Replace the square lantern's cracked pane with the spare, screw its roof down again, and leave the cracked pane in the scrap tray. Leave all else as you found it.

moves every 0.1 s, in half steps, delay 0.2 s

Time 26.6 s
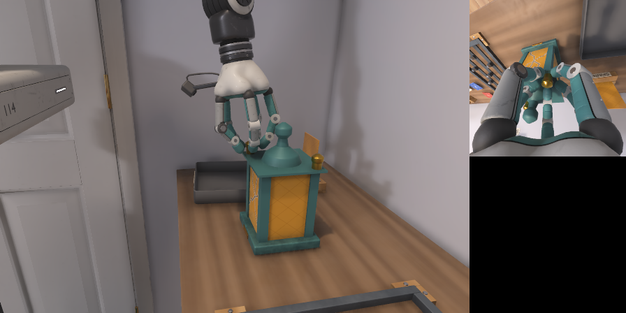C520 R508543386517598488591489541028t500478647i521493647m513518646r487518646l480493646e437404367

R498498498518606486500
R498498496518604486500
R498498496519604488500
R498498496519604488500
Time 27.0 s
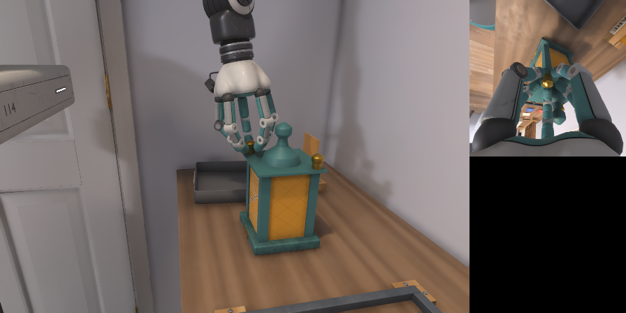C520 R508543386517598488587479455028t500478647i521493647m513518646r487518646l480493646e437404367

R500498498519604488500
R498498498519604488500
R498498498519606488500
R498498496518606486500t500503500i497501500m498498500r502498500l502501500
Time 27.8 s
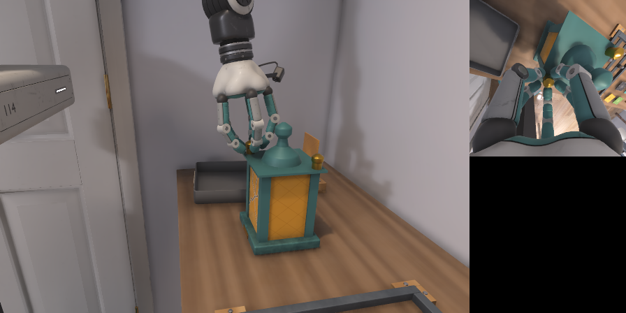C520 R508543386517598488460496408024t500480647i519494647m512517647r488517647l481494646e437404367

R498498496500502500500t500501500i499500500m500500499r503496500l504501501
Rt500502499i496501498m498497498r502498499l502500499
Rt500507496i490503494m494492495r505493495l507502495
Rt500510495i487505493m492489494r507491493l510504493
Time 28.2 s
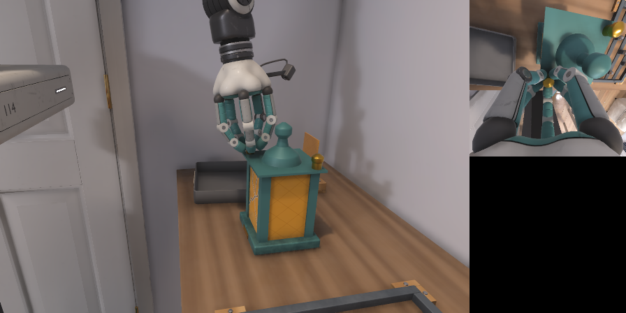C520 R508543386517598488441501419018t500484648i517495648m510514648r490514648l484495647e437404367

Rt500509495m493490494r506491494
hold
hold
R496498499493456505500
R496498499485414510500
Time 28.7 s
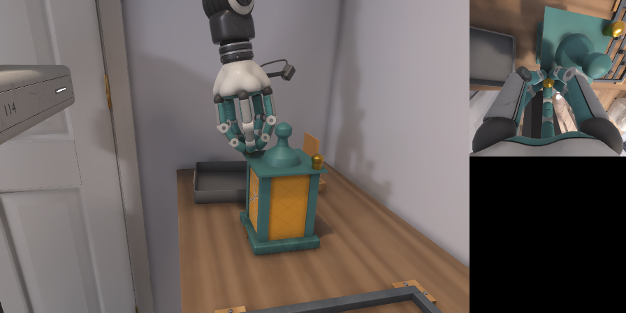C520 R508543386517598488441500419016t500484647i516495647m509513647r491512647l485495646e437404367

R496498499481396512500t500509495i487504493m493490494r507491493l511504494
R496498499481394512500t500511494i485505491m492487492r509489492l513504492
R498498496482394514500i484505491m492486491r510488491l514504492
R498498496482396514500i484504491
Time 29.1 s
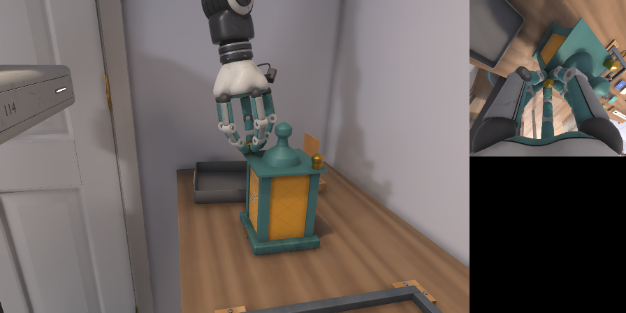C520 R508543386518598488497488401016t500485646i515496647m509514647r490513647l486495646e437404367

R498498496481396512500l514505492
R498498496481394512500
R498498498481394512500i485503492m493485491r511487490l514505491
R498498498479396513500
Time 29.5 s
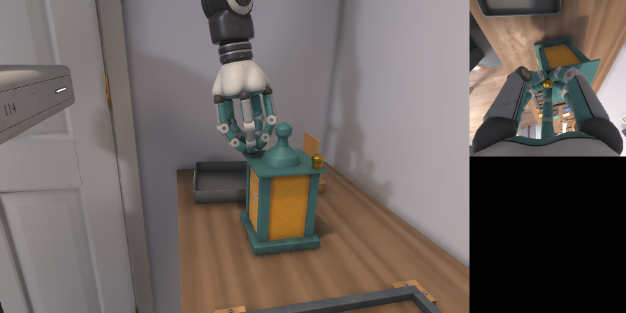C520 R508543386518598489576479438016t500485646i515496646m508514647r490513647l485495646e437404367

R498498498479396513500i486502493l515506491
R498498498480396515500
R498498498481396512500
R498498498481394512500
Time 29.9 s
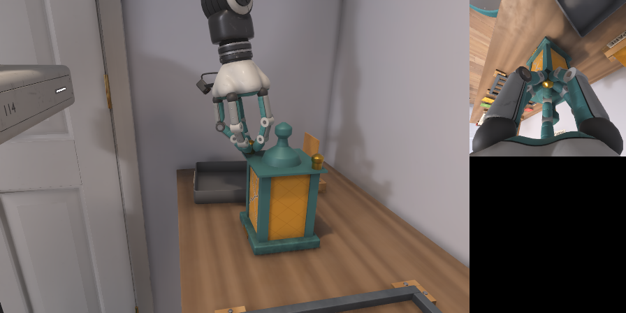C520 R507543386517598489598483502016t500485646i514497645m508514646r489513647l485495647e437404367

R498498498481394512500i487502494m495486492r513488489l516507490
R498498498479396513500
R498498498479396513500
R498498498481394512500m496487494r513488490l516508489
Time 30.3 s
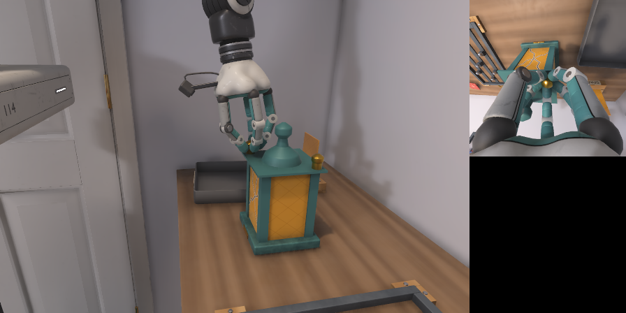C520 R508543386517598489569496572015t500485647i514495646m508513645r489512647l484495647e437404367

R496498497481394512500
R496498497481396510500m495489495r512490492
R496500499481396510500
R496500499479394513500
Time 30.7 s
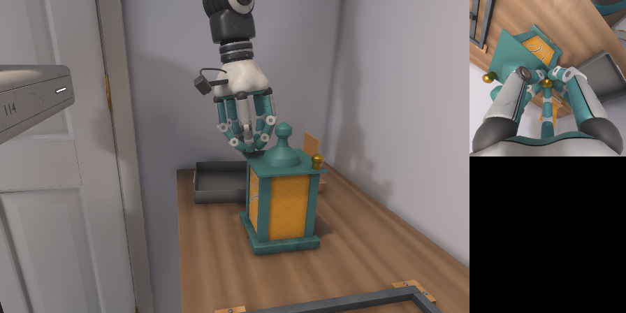C520 R508543386517598489497512599015t500484647i514494647m509512645r490512646l484495647e437404367

R496500497479394513500t499512493i486505492m493490494r510490492l516506489
R496500497481396512500
R496500497481396512500t499513493i486507492r508490494l515506491
R498498496481394512500
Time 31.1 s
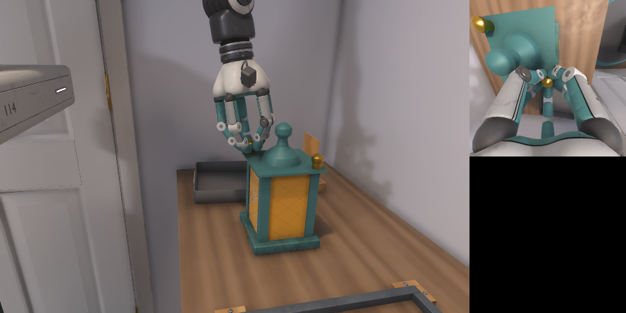C520 R508543386517598489428520566015t500483647i515493647m510511646r492512645l485495646e437404367

R498498496481394510500i485507490m491491493r507491494l514505491
R498500496481396510500
R498500496479396511500i485506490m491491493r506491494l513504492
R498500496485422510500t500506497i492503496m495495497r503495498l506502497
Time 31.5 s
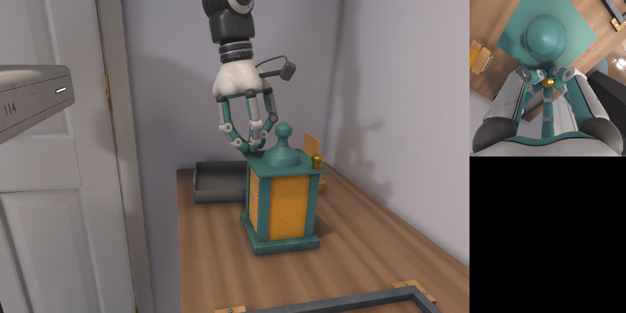C520 R507543386517598489403515483015t500484647i516494648m511512647r492512645l486495645e437404367

R498500496493464505500t500499500i500499500m500499500r500499500l500500501
Rm500500499r499500500l499500501
Rt500499500i500499500m500500499l499500500
R500500498500500500500t500499500i500500499m500501500r500501500l499500500
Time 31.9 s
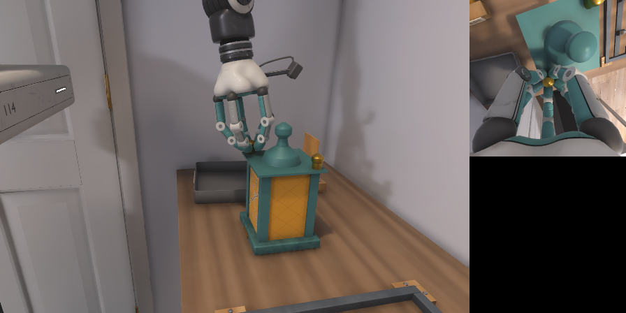C520 R507543386517598488414509450017t500482647i517493648m512513647r492512645l485495646e437404367

Rt500499500i501500500m501501500r499502500l499500500
Rt500495499i505499499m503504500r497505500l495499500
Rt500496499m502504499r496505500l494498500
R498498498t500498499i503500499m501504500r497503501l495499500
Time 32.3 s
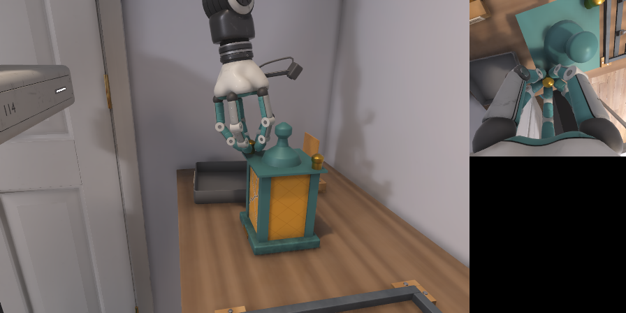C520 R507543386517598488414508449020t500481647i518492648m512513647r491514645l484495646e437404367

R498498496502510498500l498499501
R498498496509548493500m499501500
R498498498515586488500i499501499
R498498498519602488500i499501500
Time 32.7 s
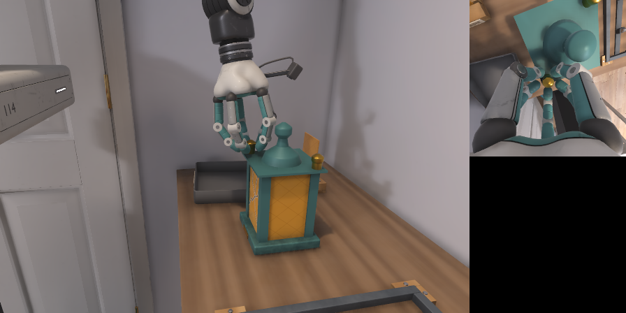C520 R507543386517598488411510456028t500478646i521492647m514517646r487518646l479493646e437404367

R498498498519604488500
R500498496519604488500
R500498496519604488500
R498498496519606488500
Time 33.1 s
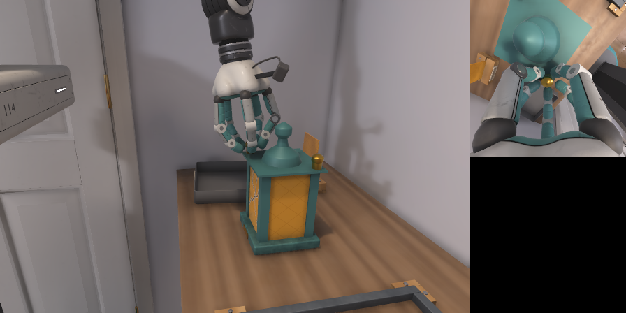C520 R507543386517598488410520539028t500478646i521493647m513518646r487518646l479493647e437404367

R498498498519606488500
R498498498519604488500
R498498498519604488500
R498498496519604488500
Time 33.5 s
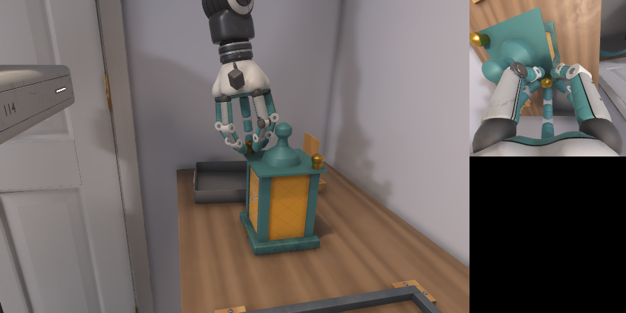C520 R507543386517598488466517593028t500478646i521493647m513518646r487518646l479493647e437404367

R500498496519604488500
R500498496519606488500
R498498498519606488500
R498498498519604488500
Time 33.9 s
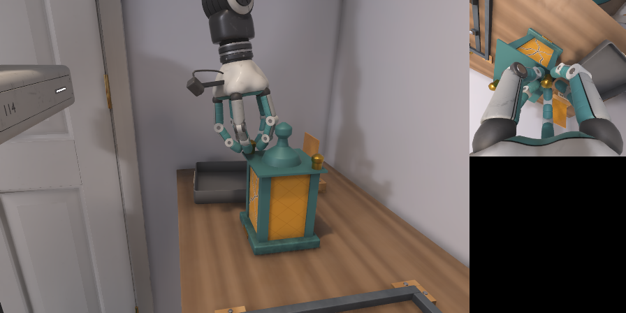C520 R507543386517598489534505594028t500478646i521493647m513518646r487518646l479493647e437404367

R498498498519604488500
R498498496519604488500
R498498496519604488500
R500498496519606488500
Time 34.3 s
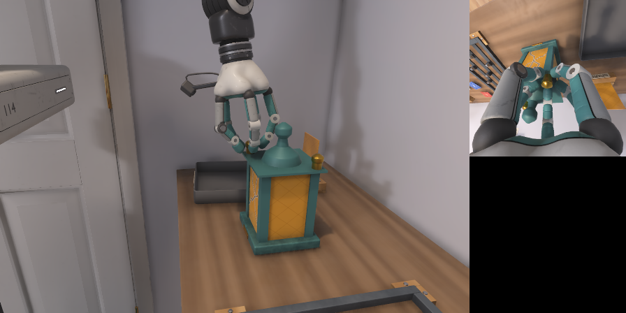C520 R507543386517598488590490543028t500478646i521493647m513518646r487518646l479493647e437404367

R500498498519606488500
R498498498519604488500
R498498498519604488500
R498498496519604488500
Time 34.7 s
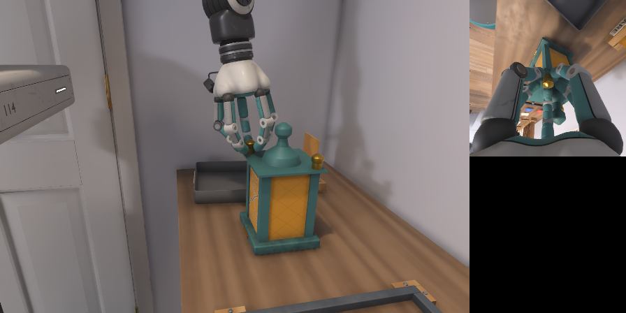C520 R507543386517598488588480456028t500478646i521493647m513518646r487518646l479493647e437404367

R498498496519604488500
R498498496519604488500
R498498498519606488500
R498498498516606486500i499501500l501501500
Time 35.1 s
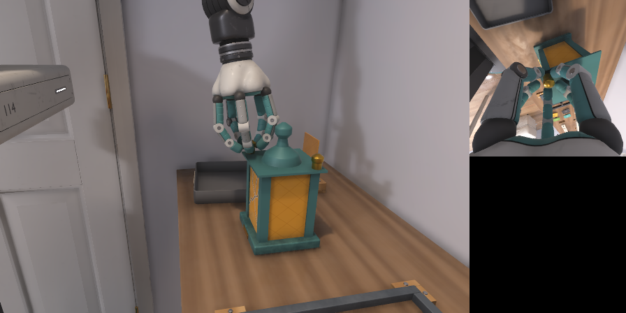C520 R507543386517598489539483409028t500478646i521493647m513518646r487518646l479493647e437404367

R498498498516604486500t500504500i495502500m498497500r502497500l505502500
R498498496519602488500
R498498496515574490500t500504500i494502499m497497500r502497500l505502499
R500498496505532495500t500504500i499500499m497496500r503496500l506502499
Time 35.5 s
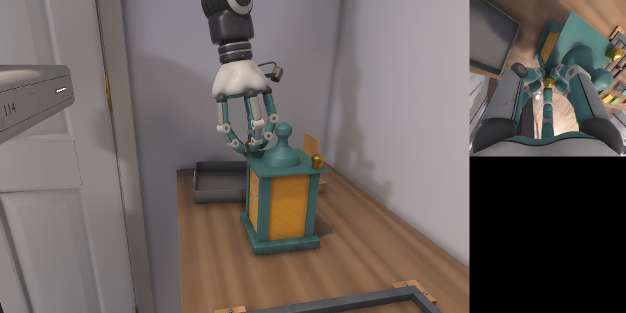C520 R507543386517598488462495408025t500480646i519494647m512517646r488517646l481494647e437404367

R498498498t500504500
R498498498500500500500t500499500m497496500r503496500l500499500
Rt500501499i498501499m499499499r500499499l501500499
R498500498495470505500t500506497i492503496m495494496r503495496l507502496
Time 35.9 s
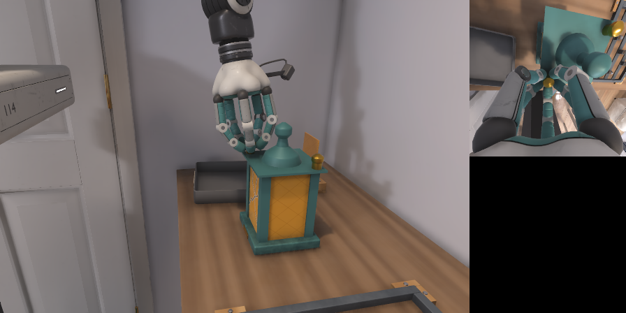C520 R507543386517598488441500419018t500483647i518494647m510514647r491513647l485495647e437404367

R498500498487426510500t500511495i487505493m493490492r507491493l513505493
R498498498483402512500t500512494i484505491m491486491r509488492l516506491
R498498498483396512500m491486491
R498496498483396512500i485503492
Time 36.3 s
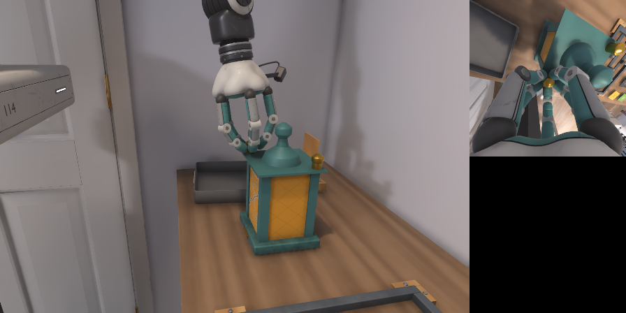C520 R507543386517598488473493404016t500484646i517495646m509514647r491512646l486496646e437404367

R498496498481396512500m491485490r509488491l514504492
R498498498481394512500t500509495i485502492r510488491
R498498498481394512500
R498496498481396512500i486500494m493484490r511488491l515505491
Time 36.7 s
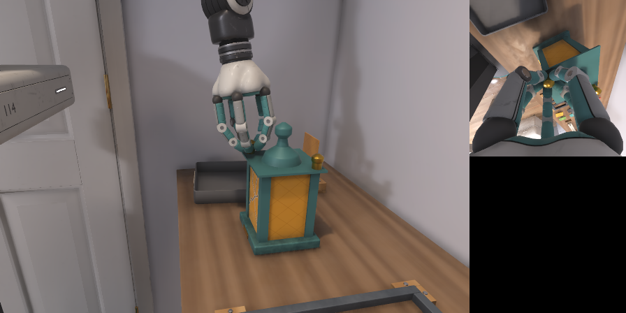C520 R507543386517598488548481414016t500485646i516496645m508515647r490512646l486496646e437404367

R498496498479396513500
R498498498479396513500
R498498498480394515500r513488490l516507490
R496496499482394514500
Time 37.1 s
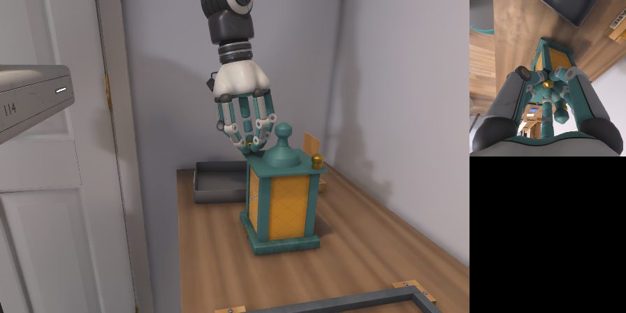C520 R508543386518598488597481486015t500485646i515495646m508514646r490512647l486496647e437404367

R496496500481396512500
R496496500481396512500i488503493m495484491r513489490l516507489
R496496499479396513500
R496498499479396513500i489504494m496485493
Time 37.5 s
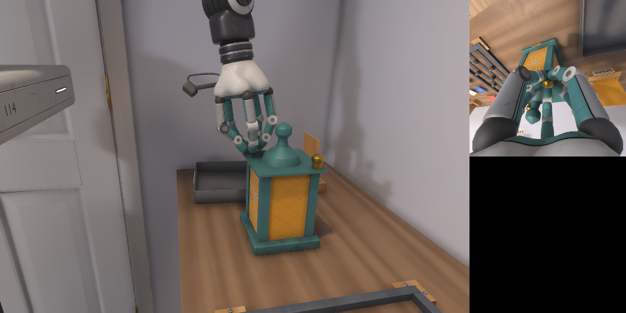C520 R508543386517598489585491553015t500484646i514494646m507514645r490512646l485496647e437404367

R494498499481394512500
R494496499481394512500
R494496499479396513500r511491492
R494496499479396513500
